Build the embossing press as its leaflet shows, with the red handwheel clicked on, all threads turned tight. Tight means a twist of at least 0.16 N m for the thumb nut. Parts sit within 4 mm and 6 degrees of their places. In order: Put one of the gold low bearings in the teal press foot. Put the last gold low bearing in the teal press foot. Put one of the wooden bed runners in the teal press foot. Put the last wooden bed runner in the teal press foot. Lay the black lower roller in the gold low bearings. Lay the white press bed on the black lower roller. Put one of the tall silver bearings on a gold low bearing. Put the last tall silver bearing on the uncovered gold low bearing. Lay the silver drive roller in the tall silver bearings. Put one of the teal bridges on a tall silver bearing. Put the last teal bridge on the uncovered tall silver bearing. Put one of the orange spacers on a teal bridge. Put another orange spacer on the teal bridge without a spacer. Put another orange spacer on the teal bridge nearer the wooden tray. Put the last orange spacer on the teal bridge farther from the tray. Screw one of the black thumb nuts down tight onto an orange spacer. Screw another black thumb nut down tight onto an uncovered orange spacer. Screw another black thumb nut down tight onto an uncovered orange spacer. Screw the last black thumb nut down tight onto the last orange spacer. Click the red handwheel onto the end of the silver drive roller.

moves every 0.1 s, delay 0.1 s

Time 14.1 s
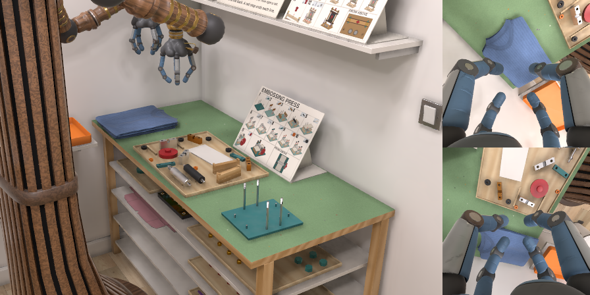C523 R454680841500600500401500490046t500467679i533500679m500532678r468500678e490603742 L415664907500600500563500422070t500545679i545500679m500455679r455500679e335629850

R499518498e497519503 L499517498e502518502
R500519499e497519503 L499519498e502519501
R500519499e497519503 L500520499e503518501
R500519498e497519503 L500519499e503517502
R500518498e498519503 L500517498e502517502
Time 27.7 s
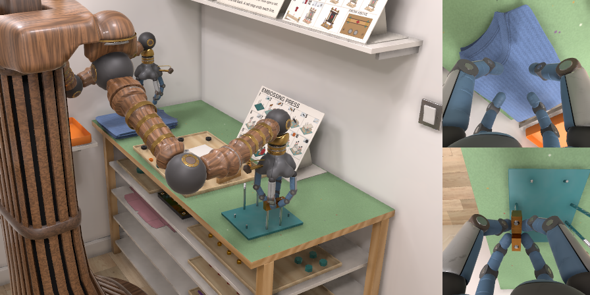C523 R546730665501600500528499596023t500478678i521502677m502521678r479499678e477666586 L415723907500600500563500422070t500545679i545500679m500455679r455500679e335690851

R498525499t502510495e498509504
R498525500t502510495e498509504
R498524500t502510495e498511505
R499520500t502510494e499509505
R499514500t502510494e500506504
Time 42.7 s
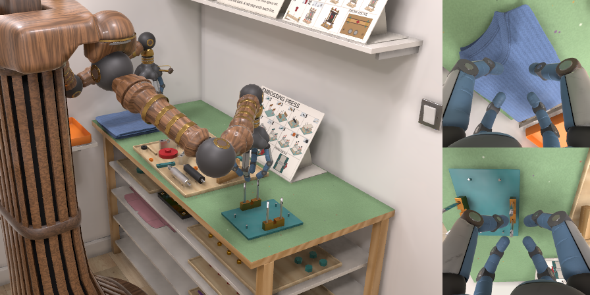C523 R527719702501600500528500596045t500468678i532500678m500532679r468500678e498660602 L415723907500600500563500422070t500545679i545500679m500455679r455500679e335690851

R483505553500494501500m500501500
R483507553500494501500
R483510551500494500500
R483513550501494500500
R483516550501494500500e515508549
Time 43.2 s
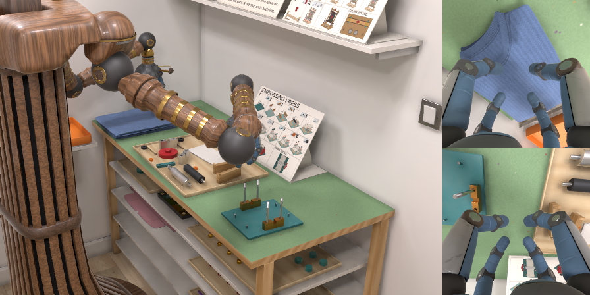C523 R518721730500600499517501599046t500468678i532500678m500533679r468500678e513663627 L415724907500600500563500422070t500545679i545500679m500455679r455500679e335691851

R484518548501494500500
R486522542501495500500
R489526534501496499500
R493525520
R498521507
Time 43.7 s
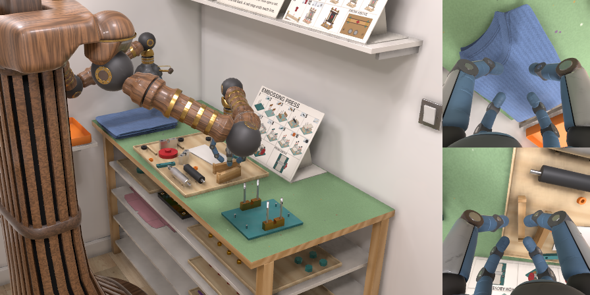C523 R510733755500600499507501600046t500468678i532500678m500533679r468500678e517668652 L415724907500600500563500422070t500545679i545500679m500455679r455500679e335691851

R500512500
hold
hold
hold
R499509498
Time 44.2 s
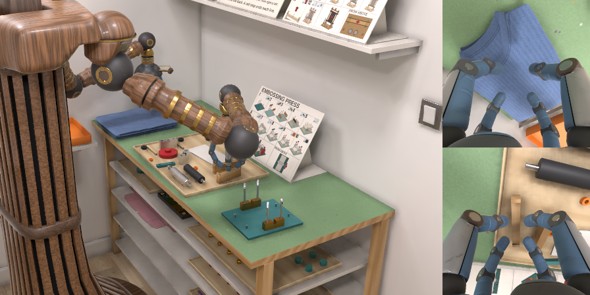C523 R510739758500600500506500600046t500468678i532500678m500533679r468500678e516672654 L415724907500600500563500422070t500545679i545500679m500455679r455500679e335691851

R499518498e497505499
R500519498
R500515498
R499509499
R500502499501500500500
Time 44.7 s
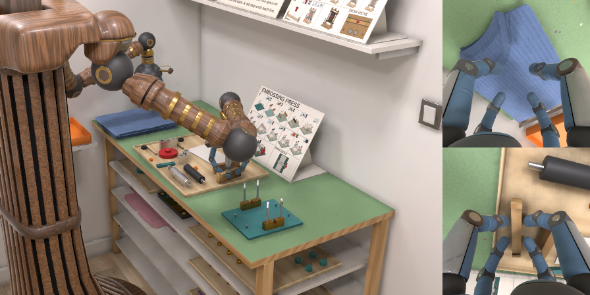C523 R510747757500600500506500600046t500468678i532500678m500533679r468500678e515674653 L415724907500600500563500422070t500545679i545500679m500455679r455500679e335691851

R500499499
hold
Rt500502500i498500500m500498500r502500500
Rt500504500i496500500m500495500r504500500
hold
Rt500504500i496500500m500495500r504500500
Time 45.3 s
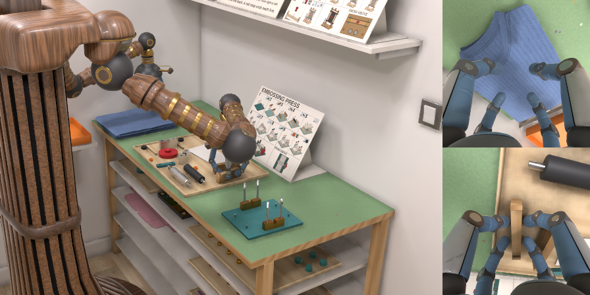C523 R510748757500600500506500600042t500469678i531500678m500531679r469500679e514675653 L415724907500600500563500422070t500545679i545500679m500455679r455500679e335691851

Rt500504500i496500500m500495500r504500500
Rt500504500i496500500m500495500r504500500
Rt500504500i496500500m500495500r505500500
Rt500504500i496500500m500495500r505500500
Rt500499500i501500500m500500499r502500500
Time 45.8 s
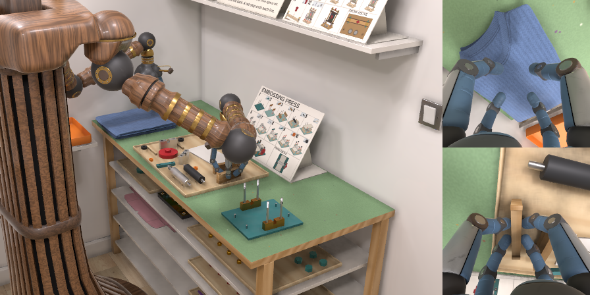C523 R510748757500600500506500600031t500475679i526500679m500525679r474500679e514675653 L415724907500600500563500422070t500545679i545500679m500455679r455500679e335691851

Rt500504497i493500496m499492495r507501496
Rt500510494i485499492m499484491r514501492
Rt500514493i480499489m499479489r519501489
R499497499i483498491m498482491r517502491
R499488499i485495492m496485492r515505492
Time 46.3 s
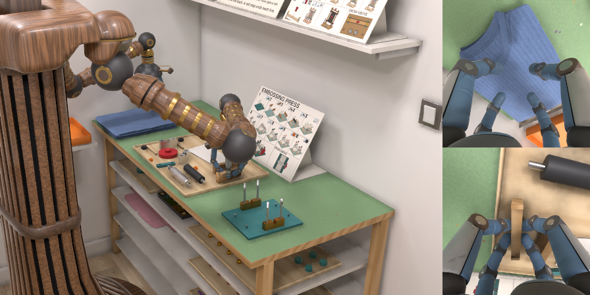C523 R510748757500600500506500600024t500478677i522502677m502521677r479498677e514675653 L415724907500600500563500422070t500545679i545500679m500455679r455500679e335691851

R500478499i485493492m494486493r513508493
R501470498500499500500i487490493m493487493r512509493
R502465496500498501500m492487493
R507463488500493501500i487489493r512510493e510477493
R515464478500488500500
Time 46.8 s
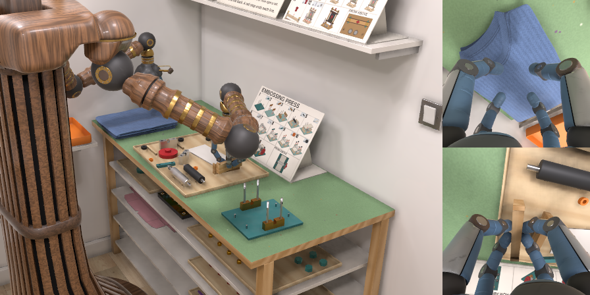C523 R510735757500600501505499600019t500479677i520505676m504518676r482495676e517670652 L415724907500600500563500422070t500545679i545500679m500455679r455500679e335691851

R523470466500481500500i487487493m491487493r512511494
R530477457500476500500
R533483453500474500500i487486492m490487492r512512493
R533485452499473500500e494474460
R533487452499472500500t501511494i487485492m489487492r512513492e492474461
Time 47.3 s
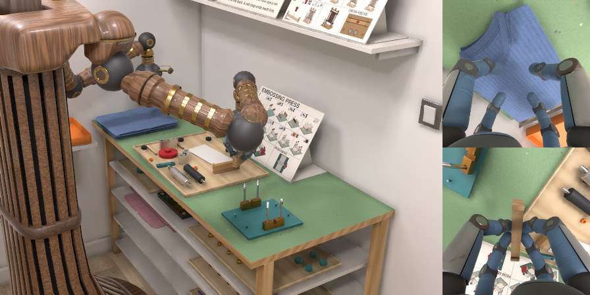C523 R524720738500600501467499594019t500479677i520504676m504518676r482496676e518656633 L415724907500600500563500422070t500545679i545500679m500455679r455500679e335691851

R533489452499472500500e490477463
R533491451499472500500m488487493r512514493e488480466
R532492452500473500500e487482470
R530495455500475500500e487486474
R527497460499477500500t501511494m487487492e489489479
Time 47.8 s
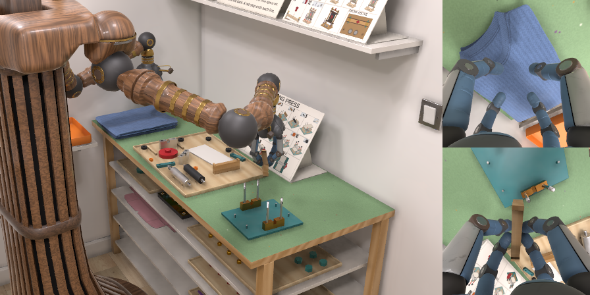C523 R543715711500600500423499564019t500479677i520504676m504518676r481496676e511643611 L415723907500600500563500422070t500545679i545500679m500455679r455500679e335691851

R523499467500480499500e492491486
R518501474500484499500t501511494m486487492r513514492
R513508479499488499500
R510515484499492499500
R505521492500495500500
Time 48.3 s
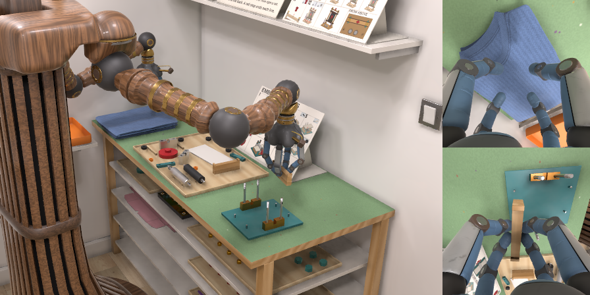C523 R555716694500600500406500533019t500479677i520504676m504518676r481496676e505640602 L415723907500600500563500422070t500545679i545500679m500455679r455500679e335691851

R501524497t501511494
R499525500t501511494
R498525500t501511494
R499525500t501511494e500511504
R498525500t501511494
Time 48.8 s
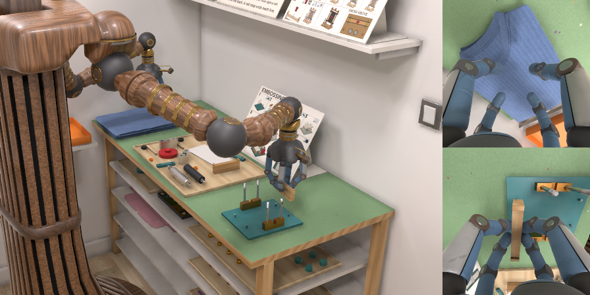C523 R557730691499600500404499529019t500479677i520504676m504518676r481496676e504647602 L415724907500600500563500422070t500545679i545500679m500455679r455500679e335691851

R499522500t501511494
R499519500t502511494
R499511500t502511494
Rt502511494r512514493
Rt502511494
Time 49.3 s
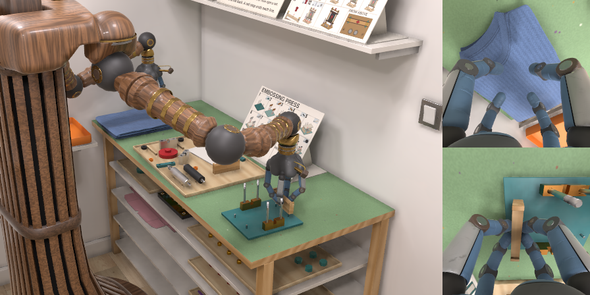C523 R557741692499600500404499529019t500479677i520504676m504518676r481496676e503653604 L415724907500600500563500422070t500545679i545500679m500455679r455500679e335691851

Rt502511494
Rt502512493
R498501500500497499500t502512493
R497504500499495498500t502512493
R498507500499496498500t502511493
R499507500t502512493
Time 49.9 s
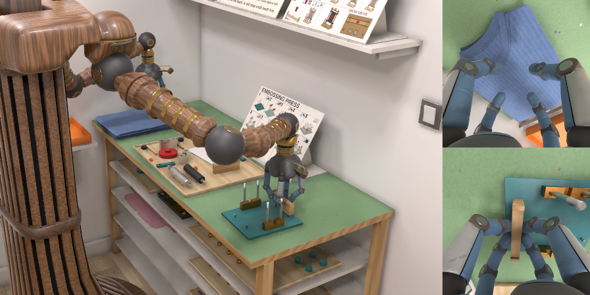C523 R556743692501600499403501525019t500479677i520504676m504518676r481496676e503653604 L415724907500600500563500422070t500545679i545500679m500455679r455500679e335691851

R499504500t502511494
Rt502512494
Rt502512494
Rt502512493
R499500500t502512493
R499503500t502512493
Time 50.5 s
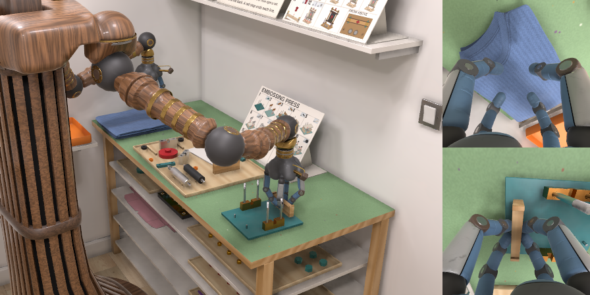C523 R556745692502600499403502524019t500480677i520504676m504518676r481496676e503654604 L415724907500600500563500422070t500545679i545500679m500455679r455500679e335691851

R499506500t502512493
R499505500t502512493
Rt502512493
Rt502512493m486486492
Rt502512493
Rt502509495i490494495m495489494r510506495
R499499499t501503498i497496498m496496498r503504498
R499498499t500499500i501500500m500501500r499500500
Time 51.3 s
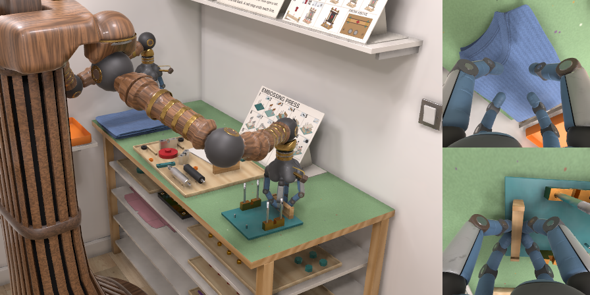C523 R556747692502600499403502524019t500480677i520504676m504519676r481496676e502655605 L415724907500600500563500422070t500545679i545500679m500455679r455500679e335691851

R499497499t500499500i501499500m499501500r498500500
R499494499t500498500i502499500m499502500r498501500
R499486500t500498500i502499500m499502500r497501500
R499478500t500494500i506498500m498508500r493502501
R499469500t500491501i510496502m497511501r489503502e505483499
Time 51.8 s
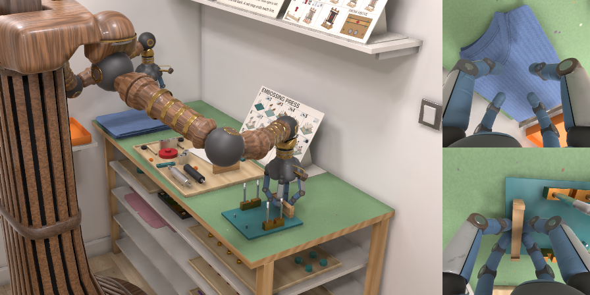C523 R556744692502600499403502524025t500476677i523505676m504521677r479495676e503654604 L415723907500600500563500422070t500545679i545500679m500455679r455500679e335691851

R499462500m497509502r491503502e506478498
R499460500t500496501m498506502e505479498
R498462502500502501500t500499501i502499501r498502501e505482500
R491467513500508501500i501499501m499501501r499501501e508488506
R483475528500515501500e513495515
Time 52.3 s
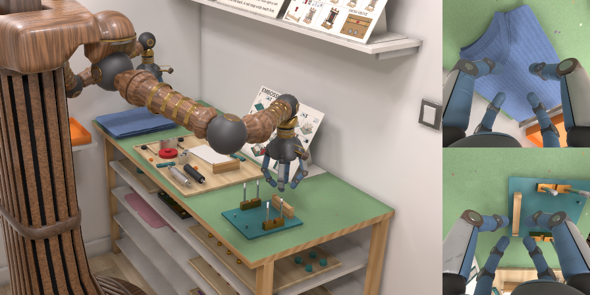C523 R556724692502600499403502525045t500468678i532501678m501532679r468499678e504643602 L415723907500600500563500422070t500545679i545500679m500455679r455500679e335690851

R476487541500522500500e518504527
R472496548500527500500e519512533
R469501551500528501500e519516537
R469503550500528501500e518516539
R470504550501528500500e516518542
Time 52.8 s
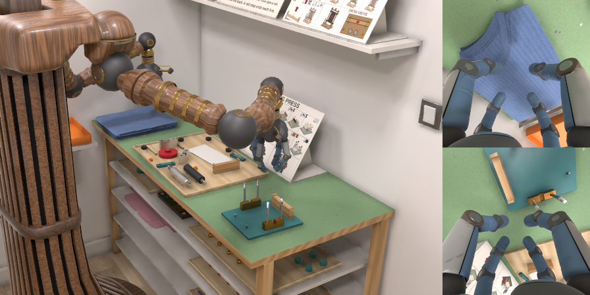C523 R543718714501600499423502563045t500468679i533500679m500532679r468500679e512646615 L415724907500600500563500422070t500545679i545500679m500455679r455500679e335691851

R470505550501528500500e514520544
R470507549501528501500e512520546
R470509549501527500500e510520547
R471510549501527500500e507521549
R471511548501528500500e503522550
